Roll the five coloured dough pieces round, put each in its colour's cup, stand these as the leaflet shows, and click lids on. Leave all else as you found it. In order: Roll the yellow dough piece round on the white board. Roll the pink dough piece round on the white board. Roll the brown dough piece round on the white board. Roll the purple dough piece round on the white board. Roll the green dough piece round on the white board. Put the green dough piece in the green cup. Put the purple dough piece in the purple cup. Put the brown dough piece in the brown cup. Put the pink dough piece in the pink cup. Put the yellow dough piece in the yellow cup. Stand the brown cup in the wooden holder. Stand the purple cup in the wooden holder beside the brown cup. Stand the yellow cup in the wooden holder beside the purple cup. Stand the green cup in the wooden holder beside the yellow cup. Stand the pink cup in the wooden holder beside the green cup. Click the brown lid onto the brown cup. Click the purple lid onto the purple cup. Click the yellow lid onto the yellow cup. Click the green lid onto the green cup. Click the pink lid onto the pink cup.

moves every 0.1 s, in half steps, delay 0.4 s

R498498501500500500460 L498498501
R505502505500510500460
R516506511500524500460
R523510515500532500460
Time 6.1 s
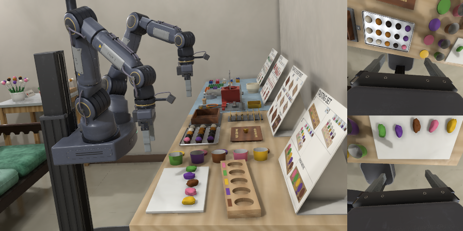C513 R470596557500600500495500400110e419489592 L509574662500600500495500400110e458493717

R524512517500534500461
R523512515500536500500
R523512515498536499500
R524512517498534499500
R524510517501534498500
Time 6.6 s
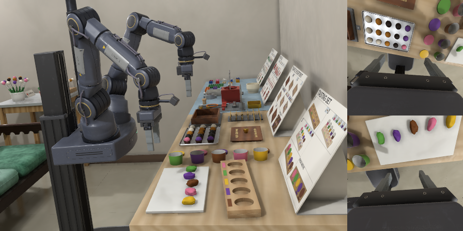C513 R474598559500600500474500404062e422490591 L509574661500600500495500400110e458493716

R523510515501534498500
R523510515500534500500
R523512515500534500500
R523512515500534500500
R523512515500536500500
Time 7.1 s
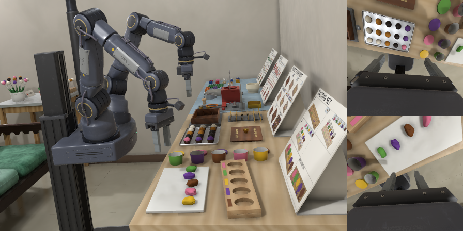C513 R481602563500600500443500418051e428491590 L509574662500600500495500400110e458493716

R525510515500536500500
R525510515501534498500
R524512517499534498500
R522512516498534499500
R523514515500536500500
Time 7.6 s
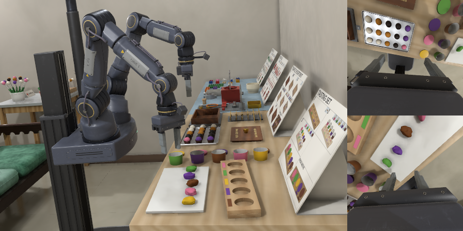C513 R488605566499600500420500440051e436493590 L509574662500600500495500400110e458493716

R521514514500534500500
R521516514500534500500
R521516514500536500500
R519518513500534500500
R517520513501534498500
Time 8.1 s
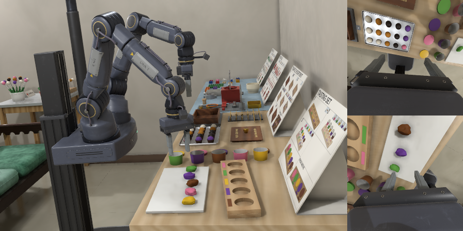C513 R495610570500600500405500470051e443496592 L509574661500600500495500400110e458493716

R514522510499534498500
R512524509498534499500
R507524506500532500500
R503518503500522500500
R499506502500510500500
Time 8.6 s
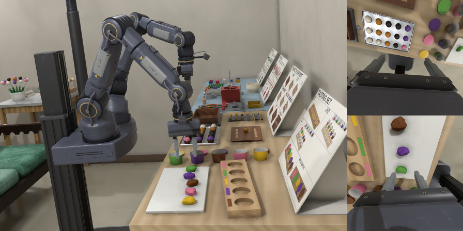C513 R500615573500600500400500503051e451499594 L509574661500600500495500400110e458493716

hold
R498498501
hold
hold
hold
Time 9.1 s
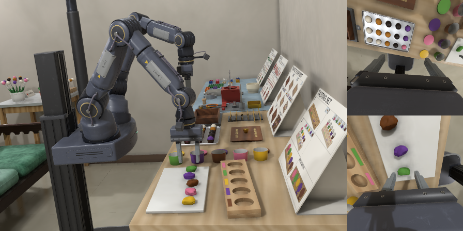C513 R501619574500600500402500520051e455501595 L509574662500600500495500400110e458493716

hold
hold
R497496503
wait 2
R499498502500502500500
R501500504500514500500
R504504507500528500500
R506506508500534500500
R506506508500534500500
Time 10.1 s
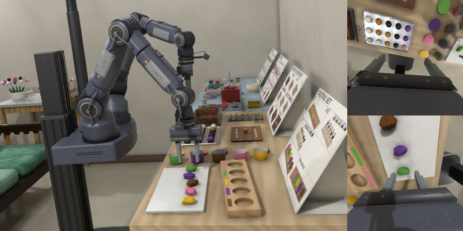C513 R501619574500600500402500520051e455501595 L509574662500600500495500400110e458493716

R503502505499522498500
hold
R498496501500500500500
R499498502
hold
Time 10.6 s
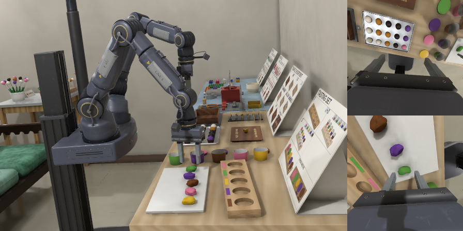C513 R503621575500600500410500544051e458502598 L509574662500600500495500400110e458493716

hold
R498502501
R498506501
R498510501
R498510501
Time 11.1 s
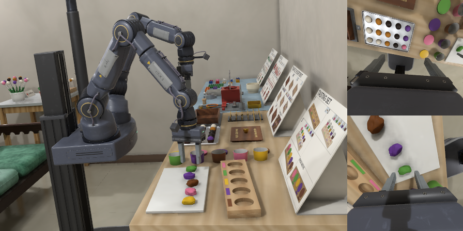C513 R503621575500600500410500544051e458502598 L509574662500600500495500400110e458493716

R499508502
R499508502
R498508501
R498510501
R499510502
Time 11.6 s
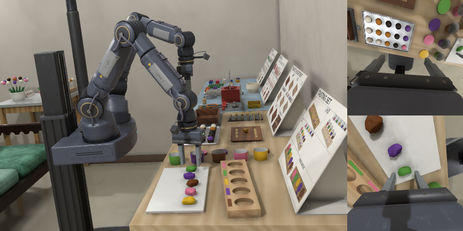C513 R503623575500600500410500544051e460503597 L509574662500600500495500400110e458493716

R499508502
R499508502
R498508501
R498510501
R498508501
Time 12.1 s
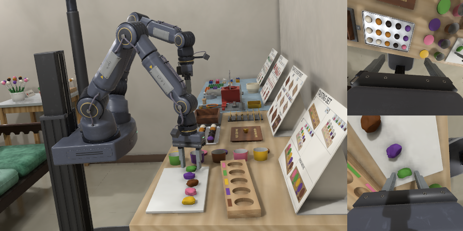C513 R503626575500600500410500544051e461505597 L509574662500600500495500400110e458493716

R499504502
R499498502
hold
hold
R498498501
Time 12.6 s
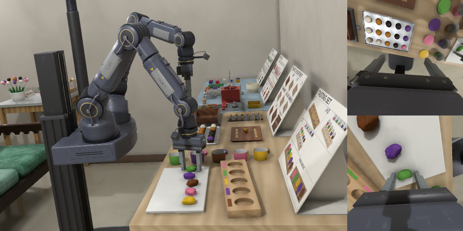C513 R503628575500600500410500544051e463506596 L509574662500600500495500400110e458493716

hold
hold
R498496501500500500470
R498494501
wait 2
R499498502500502500500
hold
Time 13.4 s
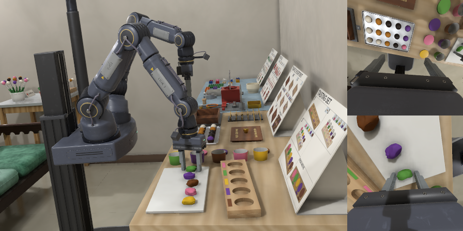C513 R503628575500600500410500544051e462505596 L509574662500600500495500400110e458493716

hold
R498498499498500499529
hold
hold
hold
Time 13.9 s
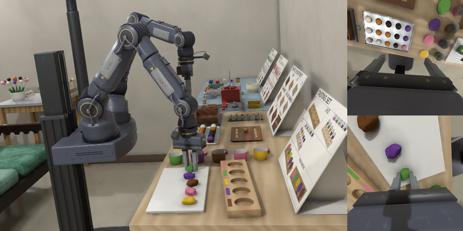C513 R503628575500600500411500545022e462505596 L509574662500600500495500400110e458493716

hold
hold
hold
hold
R499494502
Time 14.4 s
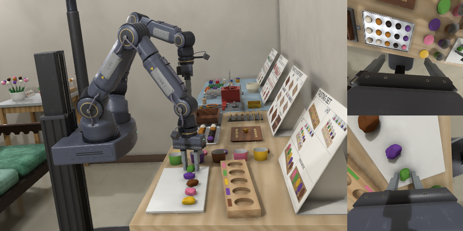C513 R503628575500600500411500545049e462505597 L509574662500600500495500400110e458493716

R498476501500496500500
R497458497500492500500
R494460484500480500500
R492476469500470500500
R492488462500466500500
R490494460500464500500
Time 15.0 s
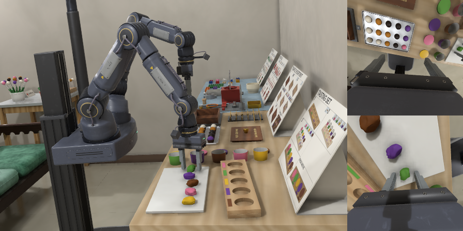C513 R503625575500600500410500543051e459503597 L509574661500600500495500400110e458493716

R491498458500464500500
R490500460500466500500
R492504467500468500500
R493508473500474500500
R495506486500484500500
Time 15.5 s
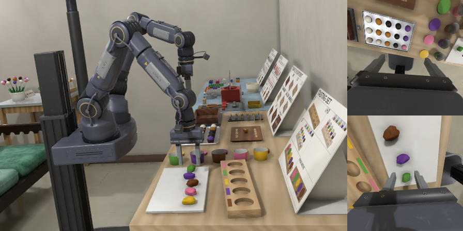C513 R501620566500600500401500516051e455503590 L509574662500600500495500400110e458493716

hold
hold
R498498501
hold
hold
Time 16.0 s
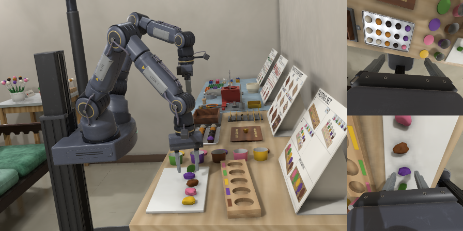C513 R500622558500600500400500493051e454505586 L509574661500600500495500400110e458493716

hold
R501510502500494500500
R503524503500488500500
R501526502
R499520502498496499500
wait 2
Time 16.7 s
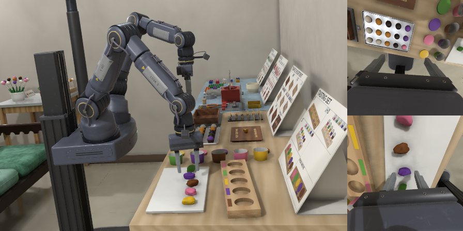C513 R500623558500600500401500490051e456507585 L509574662500600500495500400110e458493716

R498498501
hold
R498498501500500500470
R498500501
hold
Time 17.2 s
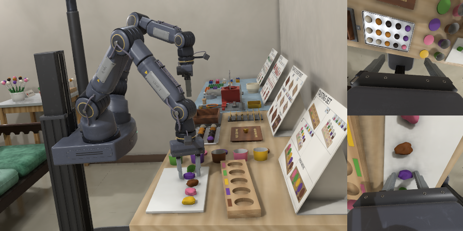C513 R500627558500600500401500487051e457508585 L509574662500600500495500400110e458493716

R499500502
hold
hold
R497500503500500500530
hold
hold
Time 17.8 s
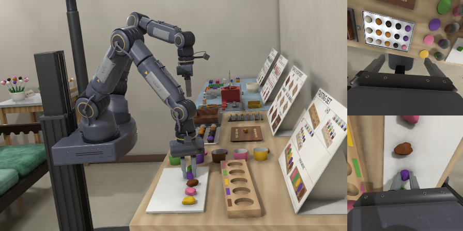C513 R500628558500600500401500487021e457508585 L509574662500600500495500400110e458493716

hold
hold
hold
hold
hold
R500492500
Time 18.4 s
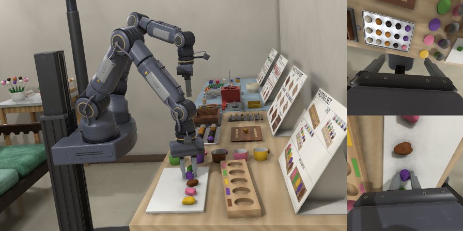C513 R500628559500600500401500487041e457508585 L509574661500600500495500400110e458493716

R500474500
R500456494500502500500
R500460469500506500500
R503476445500508500500
R505490437500508500500
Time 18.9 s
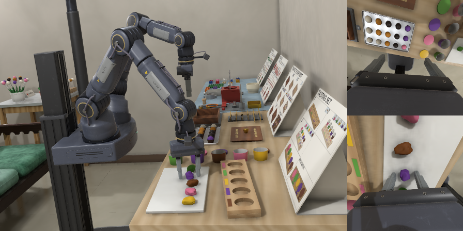C513 R500626558500600500401500487051e456507585 L509574661500600500495500400110e458493716

R504498447500508500500
R500504461498506499500
R499506473498504499500
R499504487
R499500496500502500500
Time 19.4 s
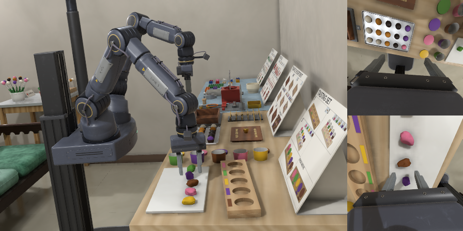C513 R501620546500600500400500494051e455509582 L509574661500600500495500400110e458493716

hold
hold
hold
R501512502501494498500
R501524502501488498500
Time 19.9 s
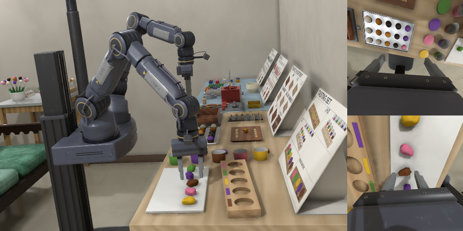C513 R502622541500600500400500496051e456511580 L509574662500600500495500400110e458493717

R499526502
R499518502
R499508502
hold
hold
R498500501500498500470
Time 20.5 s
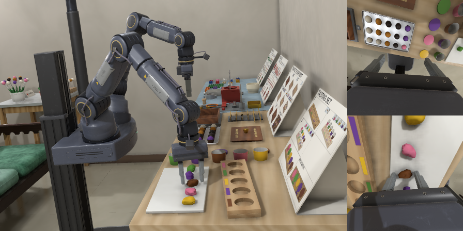C513 R502626542500600500400500491051e458514578 L509574661500600500495500400110e458493717

hold
R499500502
hold
hold
R498498501
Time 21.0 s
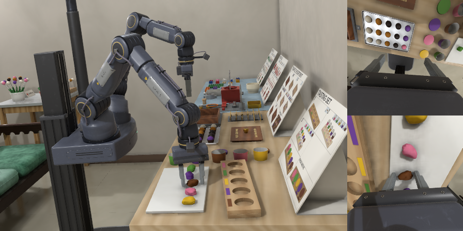C513 R502628541500600500401500490049e458515578 L509574662500600500495500400110e458493717

hold
hold
hold
hold
R498498501500500500530
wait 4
R499498504
hold
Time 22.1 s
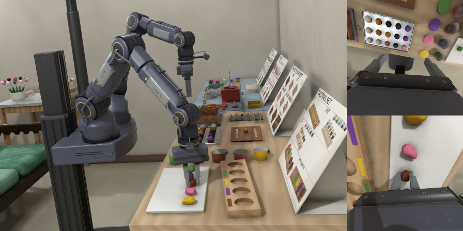C513 R502628541500600500401500490022e458515578 L509574662500600500495500400110e458493717

hold
R498486499498502499500
R498466499498504499500
R497458497500512500500
R495468486500524500500
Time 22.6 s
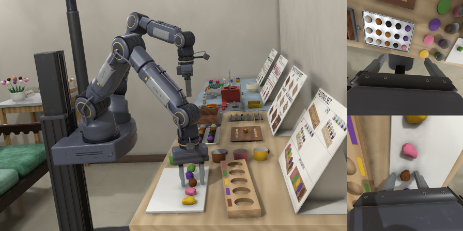C513 R502628542500600500401500490052e458515578 L509574662500600500495500400110e458493717

R496482478500532500500
R495490472500534500500
R493496471500534500500
R493496471500534500500
R493498473500532500500
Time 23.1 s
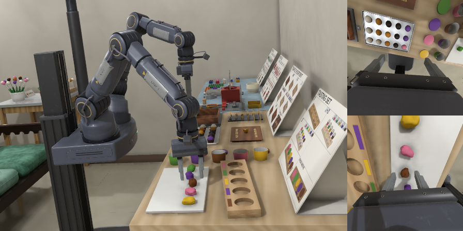C513 R502621539500600500400500503052e456512580 L509574662500600500495500400110e458493717

R493498471500534500500
R493502471500534500500
R494506476500532500500
R495506482498524499500
hold
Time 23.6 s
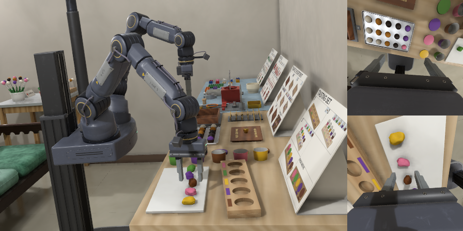C513 R500620531500600500406500534052e458515578 L509574662500600500495500400110e458493717

R498498499
hold
hold
hold
R499512502500498500500
